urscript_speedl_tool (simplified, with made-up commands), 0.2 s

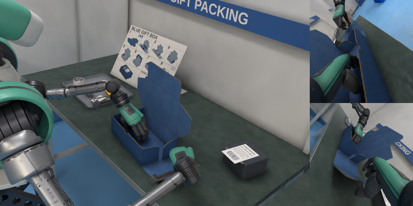R 133 754 880, 24 88 41, -27 -35 90, 22, tips 16 21 105, 17 73 107, 6 43 75, -10 40 66, -22 39 60. L -41 800 1124, 15 98 12, -68 1 74, 68, tips 13 -4 124, 20 -87 125, 4 -89 125, -12 -90 121, -27 -90 109. Base. Camera 817, 3 49 87, 100 -6 0

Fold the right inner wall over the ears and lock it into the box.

right: speedl(in_tool([0.001, 0.054, -0.025, -0.17, -0.02, 0.06]), a=5)
right: rq_move(210)
right: set_thumb([0.000, 0.000, 0.000])
right: set_index([0.000, 0.000, 0.000])
right: set_middle([0.000, 0.000, 0.000])
right: set_ring([0.000, 0.000, 0.000])
right: set_little([0.000, 0.000, 0.000])
left: speedl(in_tool([0.000, 0.000, 0.000, 0.00, 0.00, 0.00]), a=5)
left: rq_move(79)
left: set_thumb([0.000, 0.000, 0.000])
left: set_index([0.000, 0.000, 0.000])
left: set_middle([0.000, 0.000, 0.000])
left: set_ring([0.000, 0.000, 0.000])
left: set_little([0.000, 0.000, 0.000])
set_base([0.000, 0.000, 0.00])
